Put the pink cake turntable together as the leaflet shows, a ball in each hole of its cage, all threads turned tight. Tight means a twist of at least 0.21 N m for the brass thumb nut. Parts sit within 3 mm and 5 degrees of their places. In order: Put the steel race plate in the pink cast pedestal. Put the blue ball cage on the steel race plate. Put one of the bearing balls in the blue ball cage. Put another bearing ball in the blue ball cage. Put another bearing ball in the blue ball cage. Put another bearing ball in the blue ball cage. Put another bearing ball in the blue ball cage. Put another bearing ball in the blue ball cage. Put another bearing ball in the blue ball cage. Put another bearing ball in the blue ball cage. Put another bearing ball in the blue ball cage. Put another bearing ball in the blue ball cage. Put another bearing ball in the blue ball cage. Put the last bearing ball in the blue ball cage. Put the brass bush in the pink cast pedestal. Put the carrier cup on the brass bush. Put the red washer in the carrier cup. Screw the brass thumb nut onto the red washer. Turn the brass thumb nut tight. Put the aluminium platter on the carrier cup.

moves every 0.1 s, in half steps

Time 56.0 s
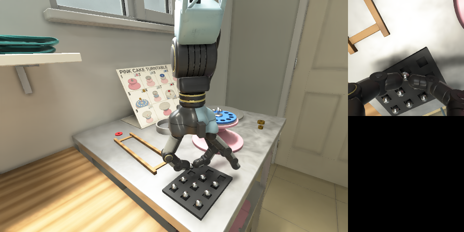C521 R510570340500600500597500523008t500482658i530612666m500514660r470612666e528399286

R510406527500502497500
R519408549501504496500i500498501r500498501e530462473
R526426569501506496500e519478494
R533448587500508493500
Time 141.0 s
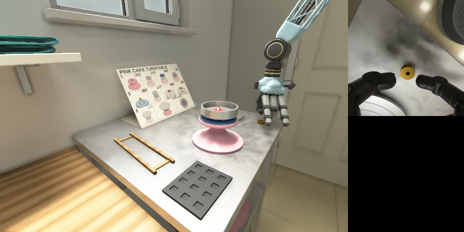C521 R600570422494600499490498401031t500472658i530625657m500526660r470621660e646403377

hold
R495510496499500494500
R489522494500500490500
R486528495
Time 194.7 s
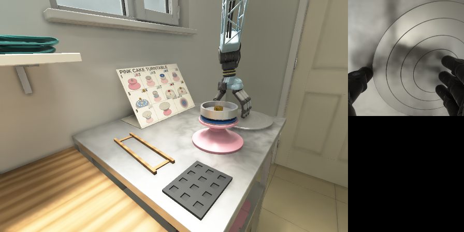C521 R571571443510599491575487436118t500429676i530570678m500570678r470570678e549429360

hold
hold
R506502492t500502500
R513502482
R525500474t500502500
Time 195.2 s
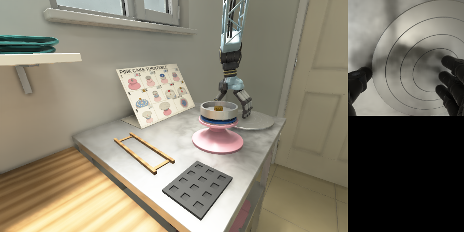C521 R572571441510599491575486436119t500428676i530570678m500570678r470570678e549428360

R536500469
R542500467
R544500465
R544500465
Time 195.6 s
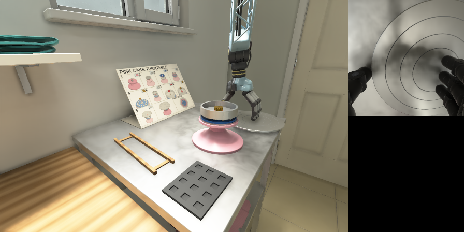C521 R580571434510599491575487436120t500427676i530570678m500570678r470570678e551423359

R544500465e505484494
R544500465e505484494
R541500466
R537500470
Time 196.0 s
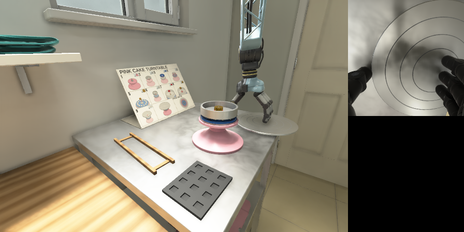C521 R588571428510599491575487436120t500427676i530570678m500570678r470570678e553418358

R531500476
R523500482
R516500485
R509500492t500503501
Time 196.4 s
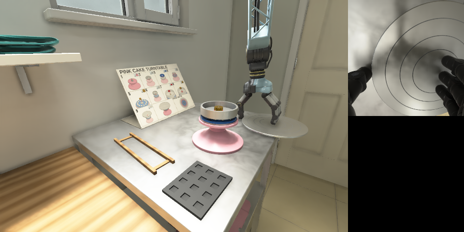C521 R595571422510599491575487436120t500427676i530570678m500570678r470570678e556416358

hold
hold
R505478496503498502500t500502500i500499500m500498500r500499500
R514458491505498506500t500501500i500495500m500495500r500496500
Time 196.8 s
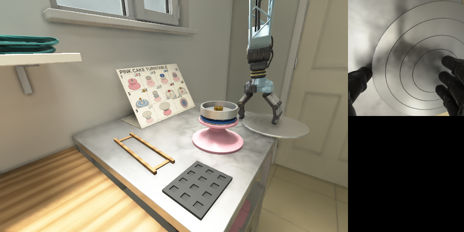C521 R595570422510599492576487436119t500428676i530570678m500570678r470570678e556413358

R533458480512496514500t500500499i500492500m500491500r500492500e546434489
R546470469517494520500t500499500i500490500m500489500r500490500e566430495
R551478465516494522500i500489500m500489500r500489500e582434504
R550484467514496521500i500489500m500489500r500489500e584446511
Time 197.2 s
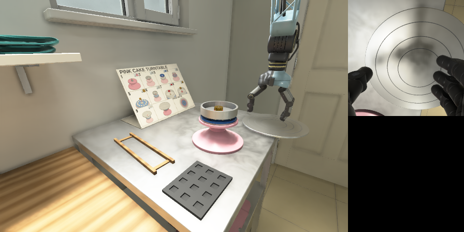C521 R604563416497600503579504439108t500427676i530560678m500559678r470559678e570399357

R544492471514496518500i500489500m500489500r500488500e588454516
R544494471514494518500i500489500m500488500r500488500e597460520
R544492471513494520500i500488500m500488500r500488500
R546492469513494520500i500488500m500488500r500489500
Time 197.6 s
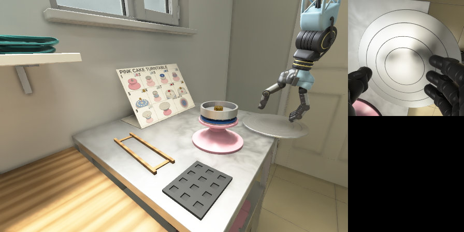C521 R613561410483598513579522443095t500427676i530546678m500545678r470545678e590390360

R546494469514494521500i500488500m500489500r500489500
R552498467516494525500i500488500m500489500r500489500
R560500463518494529500i500488500m500488500r500488500
R560504463520494530500t500511500i500499500m500499500r500499500
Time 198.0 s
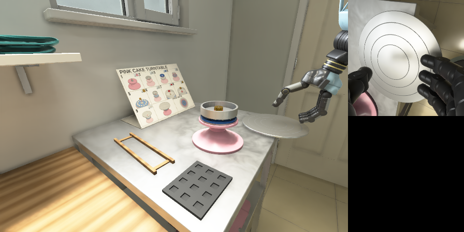C521 R624560402465591524576542450081t500427676i530532678m500531678r470532678e610389366

R558508463519494532500t500509500i500499500m500499500r500499500
R555512463519494532500t500511500i500497500m500498500r500497500
R552516467519496532500t500509500i500494500m500495500r500494500
R547522470516498529500t500511500m500495500
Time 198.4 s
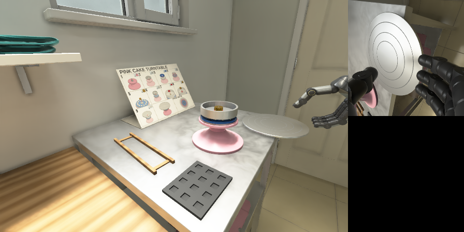C521 R635562395446576535565565461067t500438676i530528678m500528678r470528678e633400376

R539524474515498526500t500512500
R530522480513498522500t500512500e582570531
R521518486508498516500t500512500
R512512491504498511500t500512500
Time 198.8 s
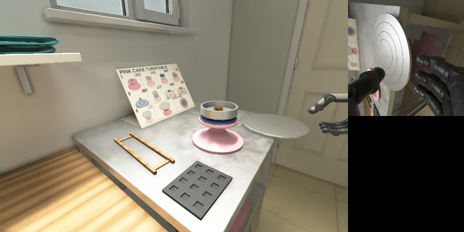C521 R641566391434563541555577468051t500452676i530526678m500526678r470526678e650414383

Rt500512500
Rt500512500
Rt500512500
Rt500503499i500498499m500499500r500498499
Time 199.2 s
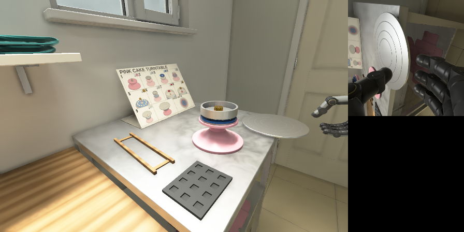C521 R642567390433561541553579469037t500465676i530526678m500526678r470526678e653416383

Rt500509497i500495498m500495498r500494498
R498504499502500504500t500503500i500499500m500499500r500499500
R498510499506500509500t500504501
R498518499511500516500t500502501
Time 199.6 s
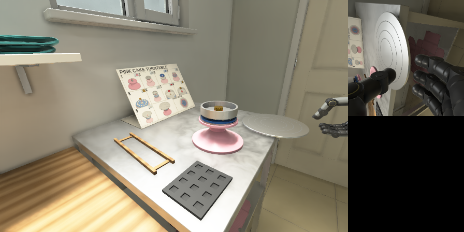C521 R642567390431560542551580470030t500470675i530523677m500523677r470523678e656419384

R496524499515500524500i500499500m500499500r500499500
R493528500516500529500t500505498i500497499m500497499r500497499
R489528502517500530500t500502500i500501500m500501500r500501500
R484526505517500528500r500501500
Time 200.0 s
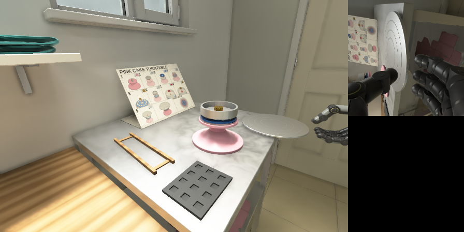C521 R640573391421539548533592481025t500474675i530523678m500523677r470523678e670436387

R476522509515500526500
R468518516513502522500i500501500e527568508
R460512523511502518500e508556509
R456508525509500514500e498538509
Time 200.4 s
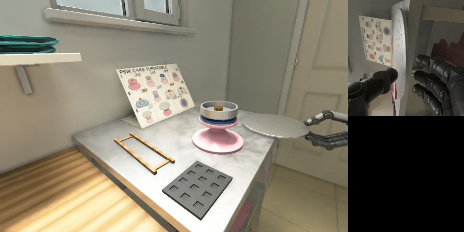C521 R633576395416520551517598490028t500473676i530525678m500525678r470524678e677451389

R462504521509500512500e498532506
R470502517506500509500
R479502512502500507500
R487500508
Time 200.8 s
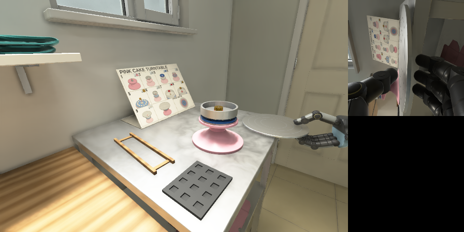C521 R626577399415511551510599495028t500473676i530525678m500525678r470524678e676456390

hold
hold
R500500500
hold
R492500497
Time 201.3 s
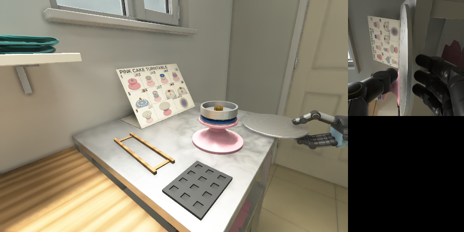C521 R625577399415511552510599495028t500473676i530525678m500525678r470524678e676456390

R482500491
R482500491
R491500496
hold
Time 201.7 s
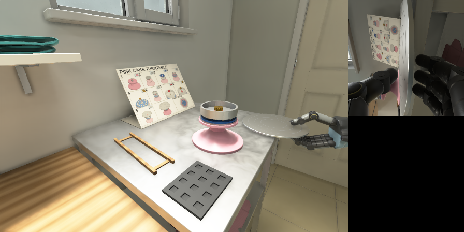C521 R622577398415511552510599495028t500473676i530525678m500525678r470524678e675457390

hold
Rt500503500i500497500m500497500r500497500
Rt500505500i500496500m500496500r500496500
Ri500496500m500496500r500496500
Rt500505500i500496500m500496500r500496500
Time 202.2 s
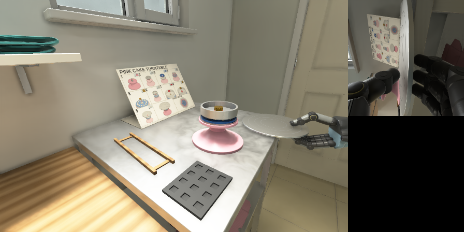C521 R622577398415511552510599495020t500477676i530521678m500521678r470520678e675457390

Rt500505500i500496500m500496500r500496500
Rt500505500i500496500m500496500r500496500
Rt500505500i500496500m500496500r500496500
Rt500505500i500496500m500496500r500496500
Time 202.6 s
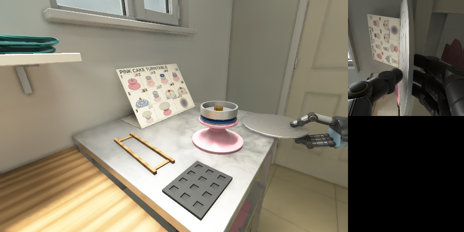C521 R622577398415511552510599495010t500483676i530516678m500516678r470516678e675457390

Rt500505500i500496500m500496500r500496500
R498500499t500499500i500496500m500496500r500496500
Ri500495500m500496500r500496500
Ri500495500m500496500r500495500
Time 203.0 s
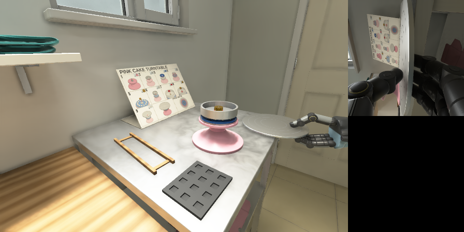C521 R622577398415511552510599495006t500483676i530511678m500512678r470511678e675457390

Ri500495500m500496500r500495500
Ri500496500m500496500
Rt500511496i500495498m500496498r500496498
R500498500502500501500t500522490i500490495m500491495r500490495
Rt500529484i500485492m500486493r500486492
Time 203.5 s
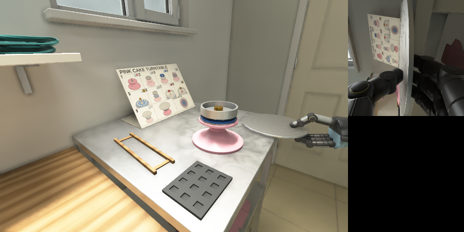C521 R622577398415510552509599495001t500485675i530509678m500509677r470508678e675457390

Rt500527485
Rt500527486i500484493m500486494r500485493
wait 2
R500500500502500504500
R501500498504500508500
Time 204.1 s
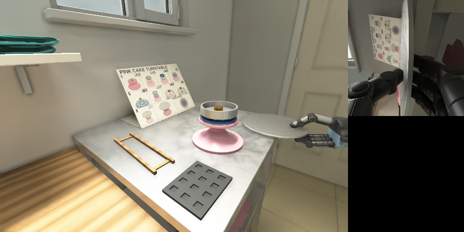C521 R622577398415509552508600496000t500486675i530509678m500509677r470508677e676458390

R501500498508500513500
R501500498511500518500e542544487
R501498498513500522500e568552473
R501496498513500522500e576554465
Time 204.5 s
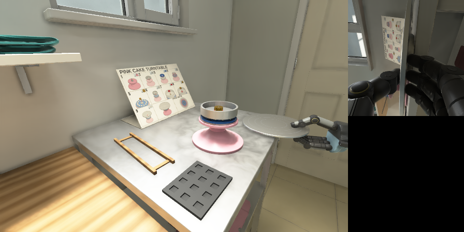C521 R622577398415493552494600504000t500485675i530509678m500509677r470508677e684467387

R501494498513500522500e576552462
R500492500513500522500
R500486500515500524500e568552456
R498478499514500521500e578542446
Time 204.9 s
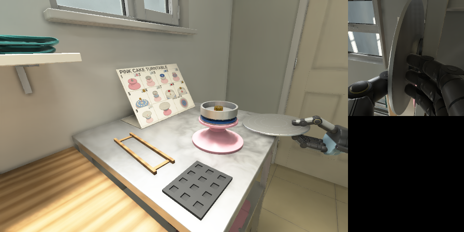C521 R622574398418474551478597514001t500484676i530509677m500508677r470508677e699478379

R503466500512500517500e561520455
R500454500508500513500t500530483i500485493r500487494e534494475
R497444500506500509500e516472489
R498444499
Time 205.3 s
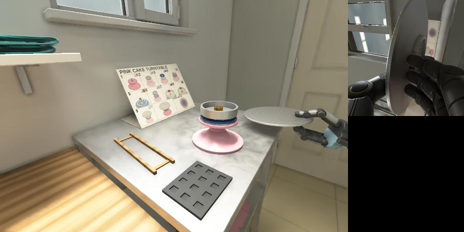C521 R622564398420467550472595517001t500483676i530509677m500508677r470508677e707476373

R500456500
R497468500
hold
R498492499
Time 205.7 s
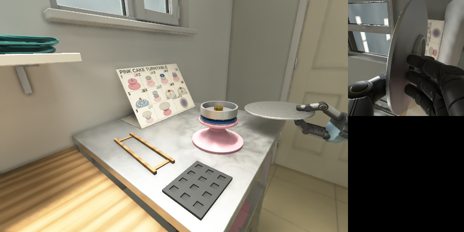C521 R622559398419468550473595517001t500483676i530509677m500508677r470508677e708470372

R500496500
hold
R498496499504500505500
Rm500487495r500487496
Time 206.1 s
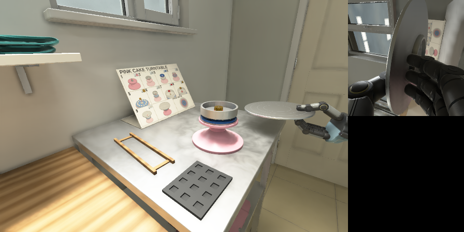C521 R622559398420467550472594517001t500483676i530509677m500508677r470508677e708470372

R497490500505500504500
R497478500505498504500
R488462499504496505500
R477450498504492505500
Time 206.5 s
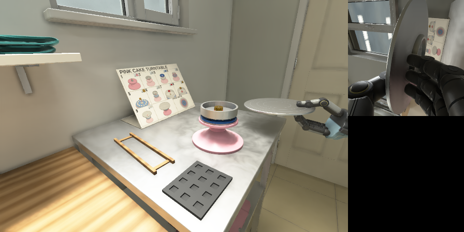C521 R621555398419466548471594518001t500483676i530509677m500508677r470508677e708467372

R462442497503484502500
R446442495503478502500
R432446494503474502500
R423452493503472502500
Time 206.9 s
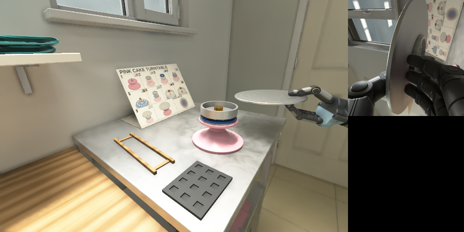C521 R607543396412467533469594512001t500483676i530509677m500508677r470508677e700455376

R422458491503470502500t500531482i500485494m500488495r500488495e435456534
R422464491503468502500
R416470492503468502500
R415474494503468502500
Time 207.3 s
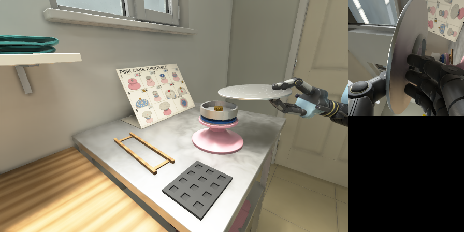C521 R590536394406468511468595505001t500484676i530509677m500508677r470508677e685446384

R414480491500468503500
R414484491500468503500
R416490492502468501500
R420494493503470502500
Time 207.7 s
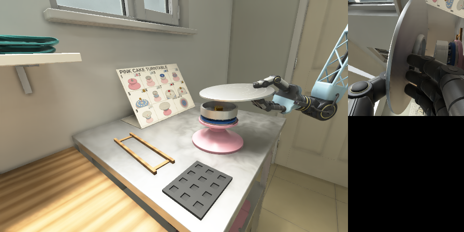C521 R571534392406469488469595498001t500484676i530509677m500508677r470508677e669444390

R428496493502474504500
R440496493500478503500
R456496495500484503500
R470496497500490503500
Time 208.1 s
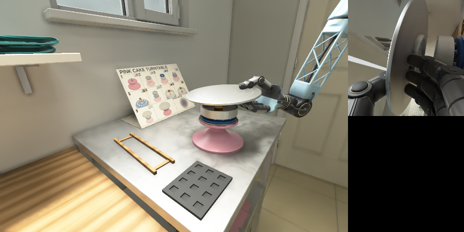C521 R559534391409469473470595493001t500484676i530509677m500508677r470508677e657445394

R481496498500494503500e475504506
hold
R498496499499500504500
hold
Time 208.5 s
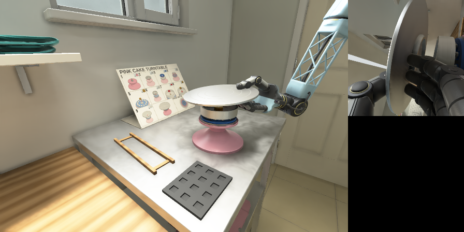C521 R558534391409470472471595493001t500484676i530509677m500508677r470508677e653444394

R500496500496500505500
R498496499
hold
R500500497
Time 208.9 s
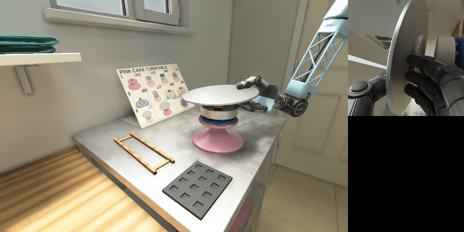C521 R558534391409469472471595492001t500484676i530509677m500508677r470508677e653444394

R499506494
R499512494
R499514494t500532481i500485494m500488496
R499514494
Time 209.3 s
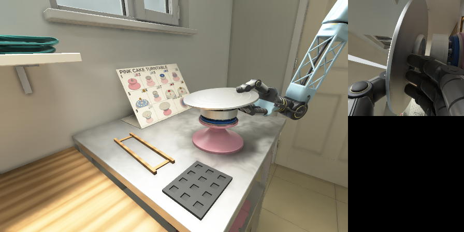C521 R558537390409469472471595492001t500484676i530509677m500509677r470508677e653447395

R499512494
R501512496500500503500
R500512497501500498500
R500512497501500496500
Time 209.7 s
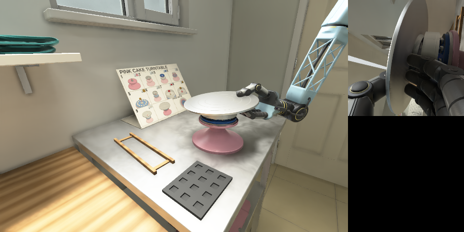C521 R558541389408472472473596492001t500484676i530509677m500508677r470508677e653449395

R498508499502500494500
R497506500503500492500
R497506500503500492500
R497508498503500492500
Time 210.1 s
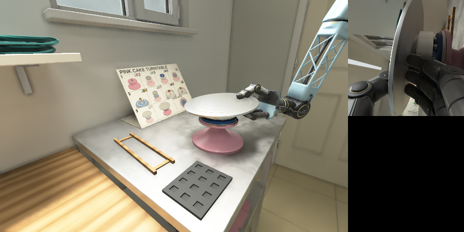C521 R559542389407479471480598494000t500484676i530508677m500507677r470508677e652445395

R497508498503502492500
R497508500503502492500t500532481i500488496m500491497r500489496
R497510500503500492500
R497512500502500494500
